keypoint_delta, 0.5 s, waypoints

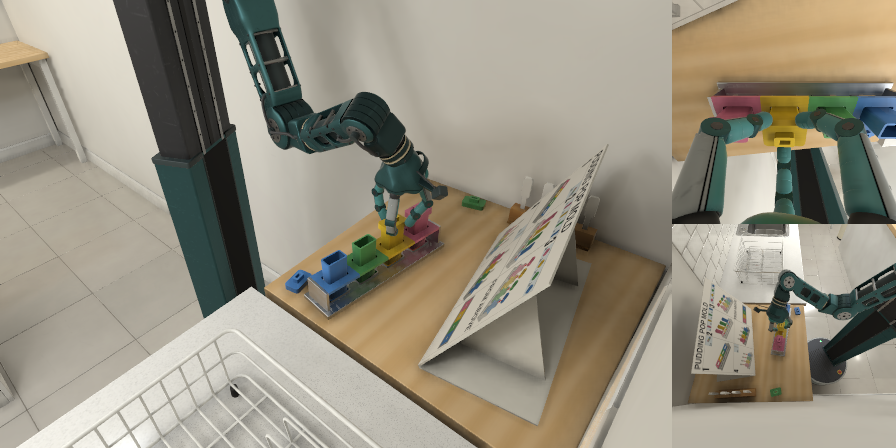R 97 525 725, -4 100 5, -99 -3 -15, 38, tips 0 -25 151, 21 12 150, -29 16 153. Base. Camera 1549, -3 59 81, 100 5 0

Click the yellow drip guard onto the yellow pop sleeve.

R500506500485500498515500502t500509497i489494495m519489492 B501500499
